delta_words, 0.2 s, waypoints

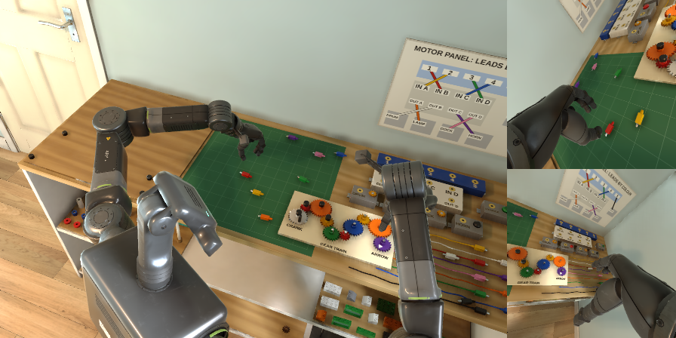R 361 734 580, 0 100 0, 75 0 66, 96, tips 15 -12 123, 21 106 124, 4 106 125, -13 107 122, -28 104 102. L 28 943 978, 0 100 0, -83 0 -56, 36, tips 15 -21 124, 24 -72 125, 6 -72 126, -10 -40 66, -21 -39 59. Base. Camera 1058, 3 72 69, 100 -4 0

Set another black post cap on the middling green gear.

R right 0 L left 61 down 2 away 18 ccw 7 close 1t500500500i500500501m500500500r500500500l500500500 B500500500
